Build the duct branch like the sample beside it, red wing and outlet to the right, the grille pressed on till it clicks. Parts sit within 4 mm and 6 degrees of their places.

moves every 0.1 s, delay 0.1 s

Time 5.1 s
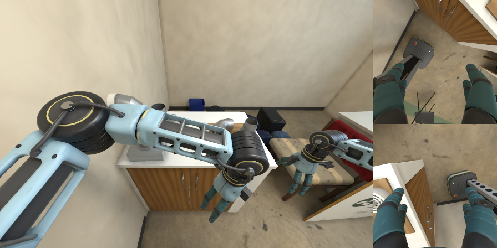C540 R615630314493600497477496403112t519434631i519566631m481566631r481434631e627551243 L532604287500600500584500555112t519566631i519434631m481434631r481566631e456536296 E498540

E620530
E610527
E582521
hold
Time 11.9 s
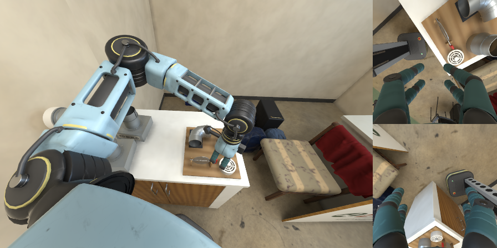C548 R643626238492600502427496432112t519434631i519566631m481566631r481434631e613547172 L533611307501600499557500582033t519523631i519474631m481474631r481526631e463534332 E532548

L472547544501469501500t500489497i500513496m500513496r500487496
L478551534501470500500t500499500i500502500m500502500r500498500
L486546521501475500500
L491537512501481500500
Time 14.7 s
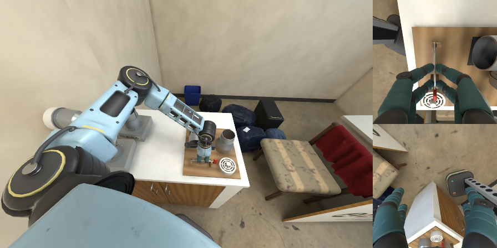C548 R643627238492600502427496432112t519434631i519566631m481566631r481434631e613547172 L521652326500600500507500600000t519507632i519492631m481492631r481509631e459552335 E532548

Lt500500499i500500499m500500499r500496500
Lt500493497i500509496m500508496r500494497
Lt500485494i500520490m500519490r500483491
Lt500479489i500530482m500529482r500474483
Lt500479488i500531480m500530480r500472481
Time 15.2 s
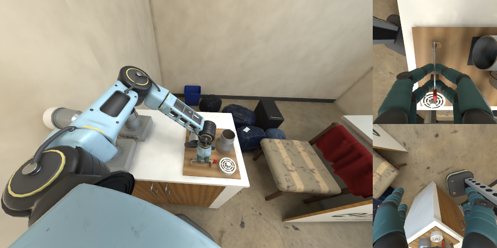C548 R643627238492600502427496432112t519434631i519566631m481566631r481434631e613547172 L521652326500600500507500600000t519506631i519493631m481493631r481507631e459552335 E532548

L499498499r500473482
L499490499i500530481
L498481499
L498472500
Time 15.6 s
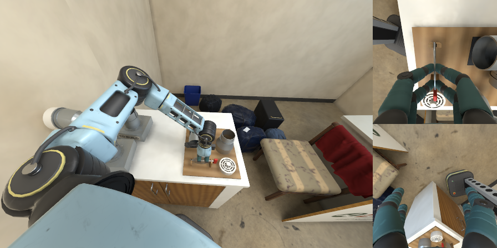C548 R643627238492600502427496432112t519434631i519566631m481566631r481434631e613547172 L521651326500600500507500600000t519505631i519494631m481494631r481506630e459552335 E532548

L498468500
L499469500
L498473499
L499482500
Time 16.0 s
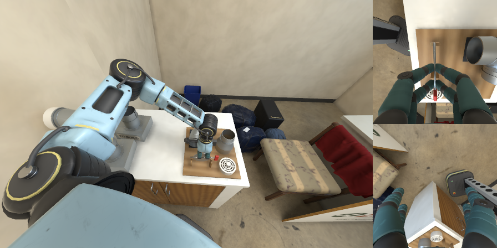C548 R643627238492600502427496432112t519434631i519566631m481566631r481434631e613547172 L521641326500600500507500600000t519505631i519494631m481494631r481506630e456547335 E532548

hold
hold
hold
hold
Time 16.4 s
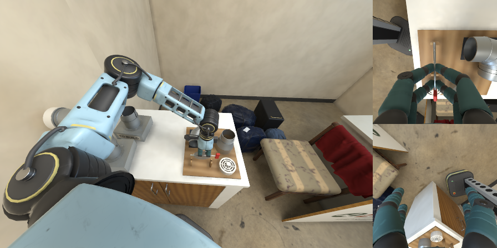C548 R643627238492600502427496432112t519434631i519566631m481566631r481434631e613548172 L521637326500600500507500600000t519505631i519494631m481494631r481506630e454545335 E532548

L495488501
L490475504
L480459510500501500500
L470450516500502500500e458479493
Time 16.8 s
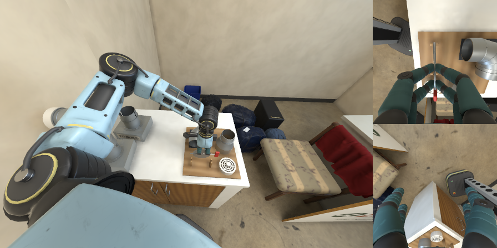C548 R643627237492600502427496432112t519434631i519566631m481566631r481434631e613547172 L519632327500600500507500600000t519505631i519494631m481494631r481506630e452543334 E532548

L458448524e447480488
L448452529500502500500
L441460533
L437466536500502501500
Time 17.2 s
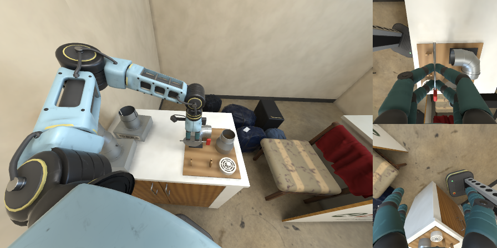C548 R643626238492600502427496432112t519434631i519566631m481566631r481434631e613547172 L503613337501600500510499600000t519505631i519494631m481494631r481506630e429537329 E532548

L435472538500502501500
L434476538
L433481539500501501500
L431484539500501501500
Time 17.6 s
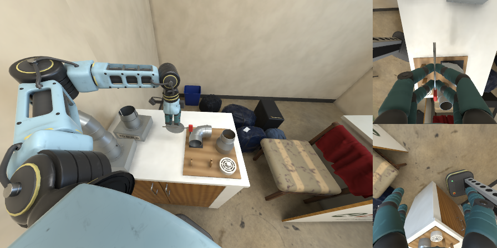C548 R643626238492600502427496432112t519434631i519566631m481566631r481434631e614547172 L484605349501600500512500599000t519505631i519494631m481494631r481506630e414541322 E532548

L430486540500501501500
L430488540500501501500
L430491540500501501500
L430493540501502502500
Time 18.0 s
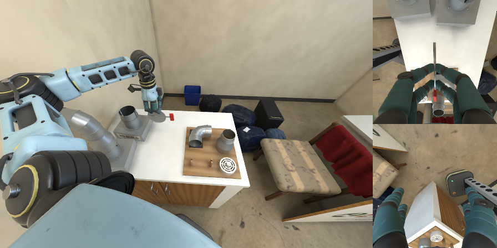C548 R644626238492600502427496432112t519434631i519566631m481566631r481434631e614547172 L458600365501600499513500599000t519505631i519494631m481494631r481506630e402549312 E532548

L430495540
L430497540
L430501540501501501500
L431504539501502501500
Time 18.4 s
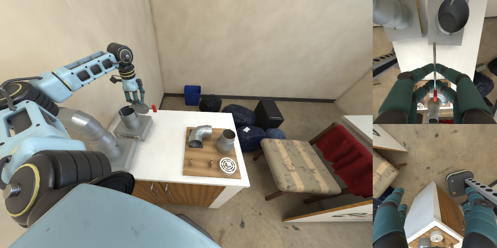C548 R644626238492600502427496432112t519434631i519566631m481566631r481434631e614547172 L437598377501600500515500599000t519505631i519494631m481494631r481506630e400550310 E532548

L434509538
L439513535501502502500e517490517
L451517528501502502500e518491517
L464517520e516494515
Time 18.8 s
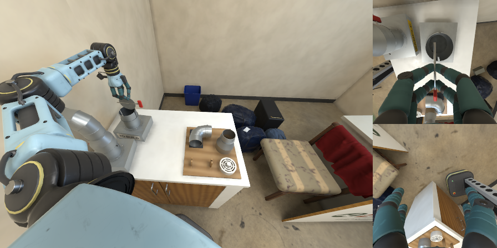C548 R644626238492600502427496432112t519434631i519566631m481566631r481434631e614548172 L415602390501600499517501599000t519505631i519494631m481494631r481506630e404549314 E532548

L479512511502501502500
hold
hold
hold
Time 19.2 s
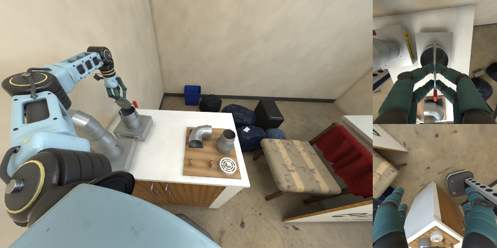C548 R644626237492600502427496432112t519434631i519566631m481566631r481434631e614547172 L408606394500600500518500598000t519505631i519494631m481494631r481506630e407547317 E532548

hold
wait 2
L501499498
hold
L501499497
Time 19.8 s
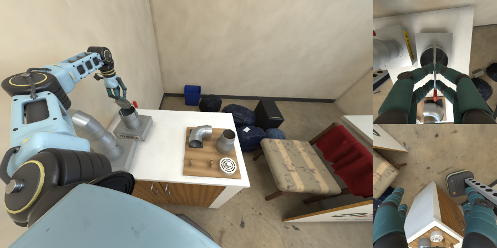C548 R644626238492600502427496432112t519434631i519566631m481566631r481434631e614547172 L408606394499600501518500598000t519505631i519494631m481494631r481506630e407547317 E532548

hold
hold
hold
L501508498
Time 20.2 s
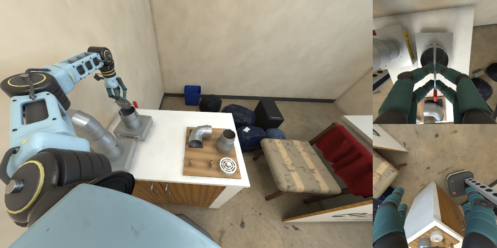C548 R644626238492600502427496432112t519434631i519566631m481566631r481434631e614547172 L409606394499600501518499598000t519505631i519494631m481494631r481506630e407547317 E532548

L501517498499501499500
L501525497t500480489i500530480r500472481
L500527498
L500527498
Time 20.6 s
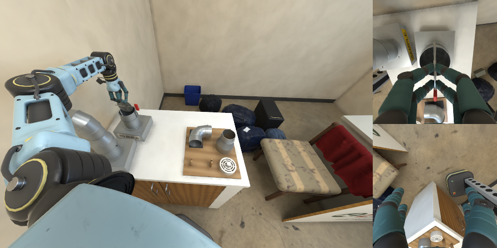C548 R644626238492600502427496432112t519434631i519566631m481566631r481434631e614547172 L409612394500600500519500598000t519505631i519494631m481494631r481506630e408548318 E532548

L500525498
L500521498
L500518498
L500518499
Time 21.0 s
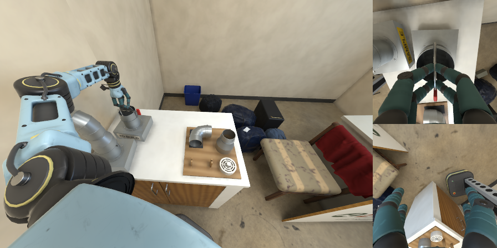C548 R644626238492600502427496432112t519434631i519566631m481566631r481434631e614547172 L409621394500600500519501598000t519505631i519494631m481494631r481506630e408550318 E532548

L500521499
L500522498
L500522498
L500518499
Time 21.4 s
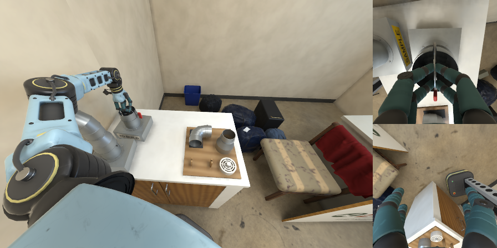C548 R644626238492600502427496432112t519434631i519566631m481566631r481434631e614547172 L409629393500600499519501598000t519505631i519494631m481494631r481506630e410552320 E532548

L500514499
L500508499
hold
hold
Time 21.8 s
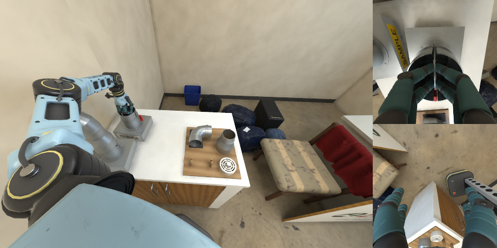C548 R644626238492600502427496432112t519434631i519566631m481566631r481434631e614547172 L409634394500600500519500598000t519505631i519494631m481494631r481506630e412554321 E532548

hold
Lt500490495i500516492m500516492r500485492
Lt500499500i500501500m500499500r500501500
Lt500502500i500498500m500498500r500502500
Lt500504500i500496500m500496500r500504500
Lt500508500i500493500m500493500r500507500
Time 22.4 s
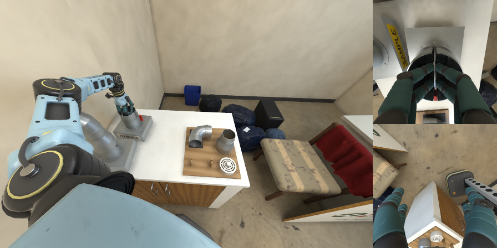C548 R644626238492600502427496432112t519434631i519566631m481566631r481434631e614547172 L409634394500600500519500598000t519507631i519491631m481492631r481509631e412554321 E532548

Lt500508500i500493500r500507500
Lt500505500i500496500r500503500
Lt500501500
hold
hold
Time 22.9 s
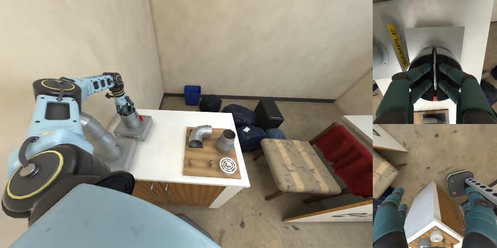C548 R644626238492600502427496432112t519434631i519566631m481566631r481434631e614547172 L409634394500600500519500598013t519515631i519485631m481486631r481514631e412554321 E532548

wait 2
L500495498
L500488498
L500480498
L500474498
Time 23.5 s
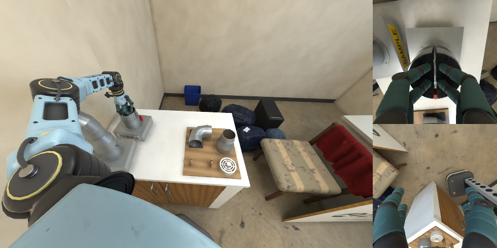C548 R644626237492600502427496432112t519434631i519566631m481566631r481434631e614547172 L409632394500600500519500598013t519514631i519485631m481486631r481514631e411553321 E532548

L500472499
L499475499
L499482499
L500490498
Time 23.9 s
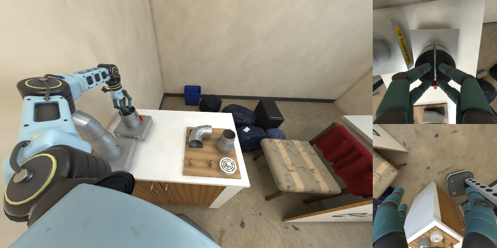C548 R644626238492600502427496432112t519434631i519566631m481566631r481434631e614547172 L409622394500600500519500598013t519514631i519485631m481485631r481514631e408551319 E532548

hold
hold
hold
L510494496500495500500t500512500i500489500m500488500r500512501
L523489493501490499500t500524500i500477500m500476500r500524501
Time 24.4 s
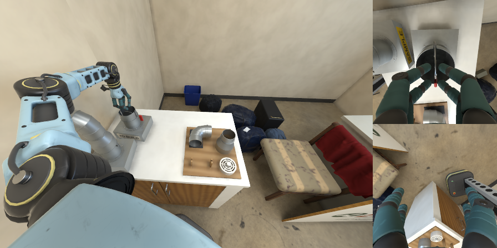C548 R644626238492600502427496432112t519434631i519566631m481566631r481434631e614547172 L409621393500600500519500598014t519515631i519485631m481485631r481514631e408551318 E532548

L541486488501487498500t500533500i500467500m500467500r500534501
L555487484501486498500t500529499i500469499m500469499r500532499
L566489481500487498500m500479499r500521499
L572491480500488498500i500489499
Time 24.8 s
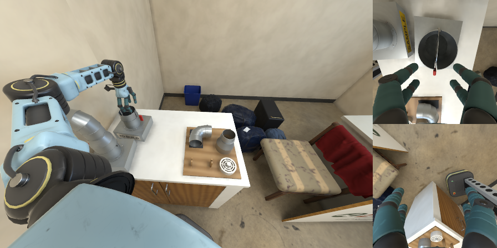C548 R644626238492600502427496432112t519434631i519566631m481566631r481434631e614547172 L424617390501600501504499600081t519550631i519452632m481452632r481548632e405550315 E532548

L575493480500489497500t500503500
L575495479500490497500
L576497479500491498500e518491515
L575498479500492498500e524489519
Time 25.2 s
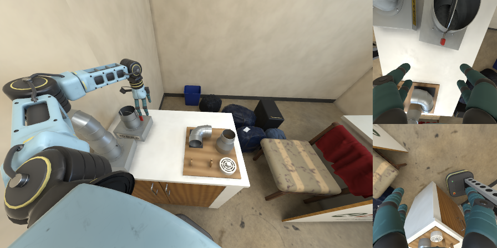C548 R643626238492600502427496432112t519434631i519566631m481566631r481434631e614548172 L446615384502600502492498600093t519555631i519446631m481445631r481554631e407549317 E532548

L575499479500492498500e529488521
L576500479500492497500e534488522
L576501478499492498500
L576501479500492498500
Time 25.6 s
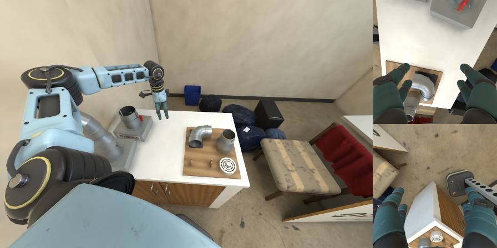C548 R643626238492600502427496432112t519434631i519566631m481566631r481434631e614548172 L472615377504600503482498598093t519555631i519446631m481445631r481554631e415546324 E532548

L575502479500492498500
L576503479500492497500
L575505479500492497500
L576505479500492497500
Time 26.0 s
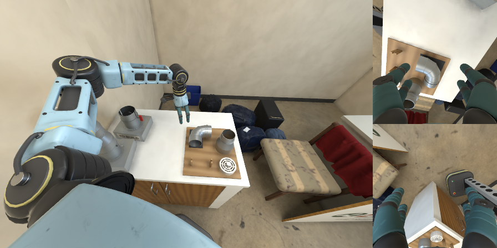C548 R643626238492600502427496432112t519434631i519566631m481566631r481434631e613547172 L501616370505600503471498596093t519555631i519446631m481445631r481554631e435543332 E532548

L575506479500491498500e564499509
L575508479500491498500
L575510479501490497500
L574512479501489497500
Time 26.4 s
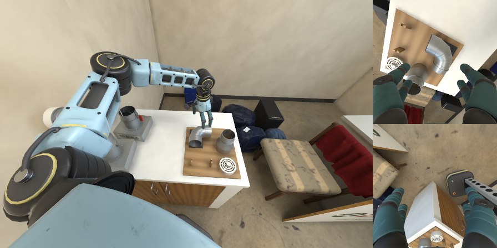C548 R643627237492600502427496432112t519434631i519566631m481566631r481434631e613547172 L527618363506600504461499592093t519555631i519446631m481445631r481554631e457543334 E532548

L570516480501488497500
L564519481501487497500
L550522485501487497500
L535520489501488497500
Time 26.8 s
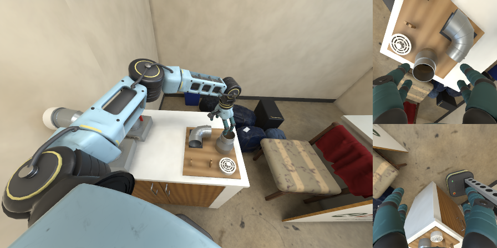C548 R643627237492600502427496432112t519434631i519566631m481566631r481434631e613547172 L551624356507600506448499585093t519555631i519446631m481445631r481554631e478549330 E532548

L519514494501492497500
hold
hold
hold
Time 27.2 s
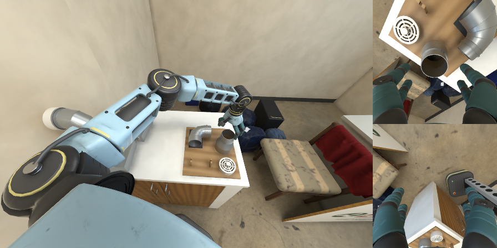C548 R643627238492600502427496432112t519434631i519566631m481566631r481434631e613547172 L558628355509599507440499580093t519555631i519446631m481445631r481554631e482551328 E532548

hold
hold
hold
hold
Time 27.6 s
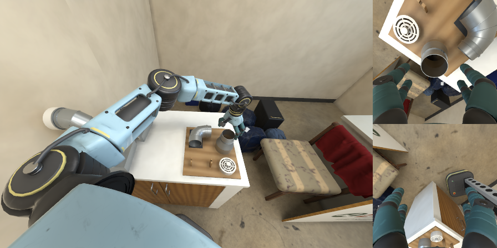C548 R643627237492600502427496432112t519434631i519566631m481566631r481434631e613547172 L558628355509599507440500580093t519555631i519446631m481445631r481554631e483552328 E532548

L497499500
hold
hold
hold
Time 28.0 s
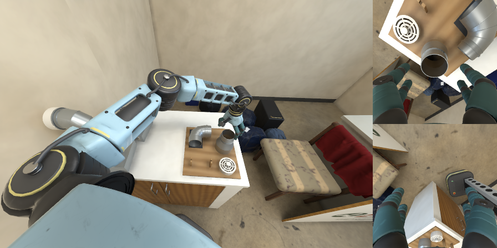C548 R643627238492600502427496432112t519434631i519566631m481566631r481434631e613547172 L558628355509599507441500580093t519555631i519446631m481445631r481554631e482551328 E532548

hold
L499511499t500495500i500505500m500505500r500496500
L500522499
L501532500t500495500i500505500m500505500r500496500
L502534501t500496500i500504500m500504500r500496500
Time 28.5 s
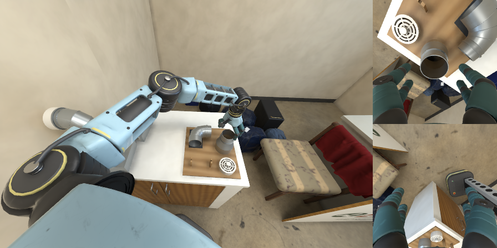C548 R643627238492600502427496432112t519434631i519566631m481566631r481434631e613547172 L558631355509599507441500580087t519552631i519448631m481448631r481552631e483553328 E532548

L501531501i500505500m500505500r500496500
L501525501t500489500i500516500m500517500r500484500
L499515500t500495500i500507500m500507500r500494500
Lt500502500i500497500m500497500r500502500
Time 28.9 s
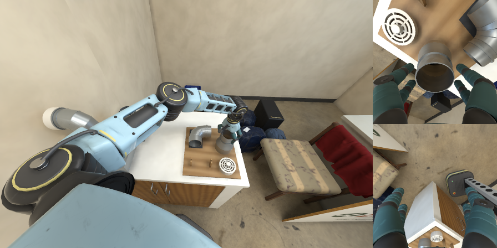C548 R643627238492600502427496432112t519434631i519566631m481566631r481434631e613547172 L559642355509599507440500580074t519546631i519455631m481455631r481546631e487560325 E532548

Li500492500m500492500
Lt500495500i500504500m500504500r500497500
Lt500495500i500504500m500504500r500496500
hold
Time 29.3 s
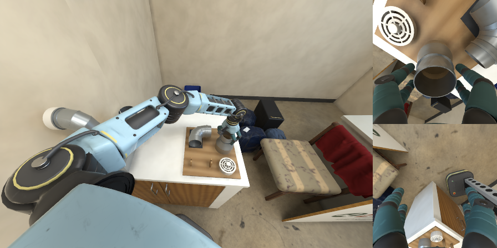C548 R643627238492600502427496432112t519434631i519566631m481566631r481434631e613547172 L559644355509599507441500580074t519545631i519455631m481455631r481546632e487562325 E532548

Lt500495500i500504500m500504500r500496500
Li500504500r500496500
Lt500500499i500504500m500500499r500501500
Lt500496499i500507499m500508499r500493499
Lt500487498i500521497m500522497r500480497
Lt500478497i500532493m500533493r500467493
Lt500477496i500534492m500535492r500465492
L499497499
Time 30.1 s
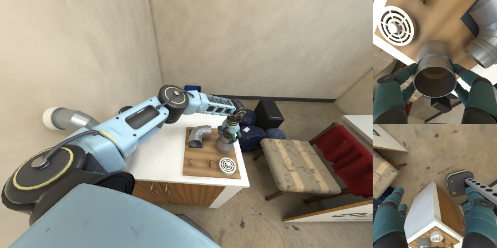C548 R643627237492600502427496432112t519434631i519566631m481566631r481434631e613547172 L559644355509599507440500580059t519538631i519462631m481461631r481540631e487562324 E532548

L499489499
L499480500
L498473500
L498472499
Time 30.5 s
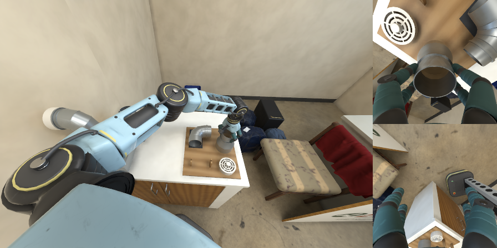C548 R643627237492600502427496432112t519434631i519566631m481566631r481434631e613547172 L559640355509599507440500580059t519538630i519462631m481461631r481539631e487560325 E532548

L497479499
hold
L498496499
hold
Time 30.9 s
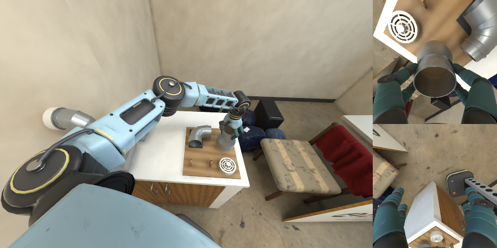C548 R643627237492600502427496432112t519434631i519566631m481566631r481434631e613547172 L559634355509599507440500580059t519538630i519462631m481461631r481539631e485556327 E532548

hold
L495487500499499500500
L489474502499498500500
L479457504500496500500
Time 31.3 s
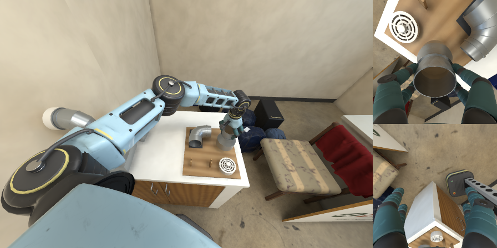C548 R643627237492600502427496432112t519434631i519566631m481566631r481434631e613547172 L558631356509599507440500580059t519538630i519462631m481461631r481539631e483554327 E532548

L469448507500495500500e468465512
L456445510500494500500
L446447513499494500500
L436454515499494500500
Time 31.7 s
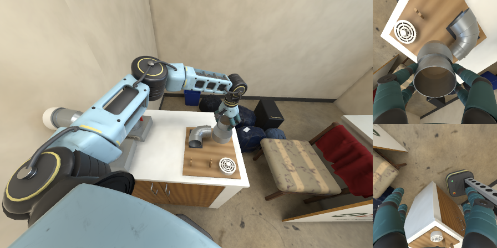C548 R643627237492600502427496432112t519434631i519566631m481566631r481434631e613547172 L548615358509599508435500576059t519538630i519462631m481461631r481539631e474544331 E532548

L431460516499495500500
L428467517499495501500
L426471517499495501500
L425475518500495501500
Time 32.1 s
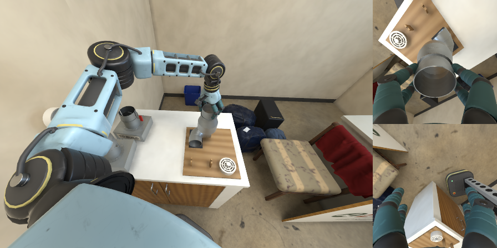C548 R643627237492600502427496432112t519434631i519566631m481566631r481434631e613547172 L526602364509599508431500572059t519538630i519462631m481461631r481539631e452536333 E532548

L424478518500495501500
L423481518500495501500e445501484
L423484518499496501500
L423486518499496501500
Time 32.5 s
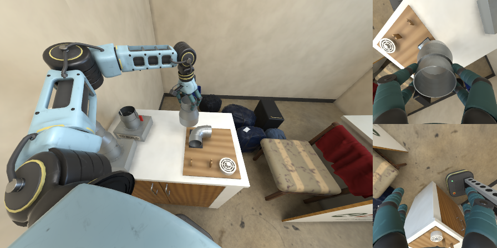C548 R643627237492600502427496432112t519434631i519566631m481566631r481434631e613547172 L500594371509599509427500568059t519538630i519462631m481461631r481539631e431536329 E532548

L423488518499496501500
L422490518500495501500
L422491519500495501500
L421493518500495501500
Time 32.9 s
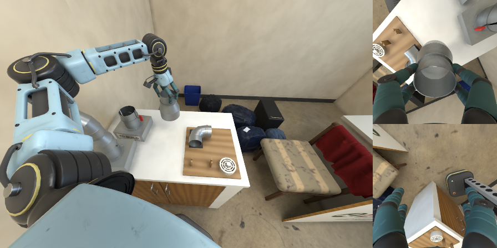C548 R643626237492600502427496432112t519434631i519566631m481566631r481434631e614547172 L471590378508599509423501564059t519538630i519462631m481461631r481539631e411541320 E532548

L421495518500495501500
L421497518500495501500
L421499518500495501500
L422501519500495501500
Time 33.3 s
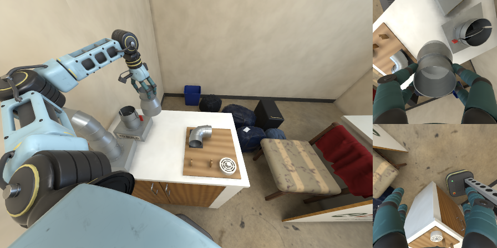C548 R644626238492600502427496432112t519434631i519566631m481566631r481434631e614547172 L448589384508599509420501560059t519538630i519462631m481461631r481539631e405546315 E532548

L423505518500494501500
L425509517500493502500
L431513515500492502500
L444516512500492502500
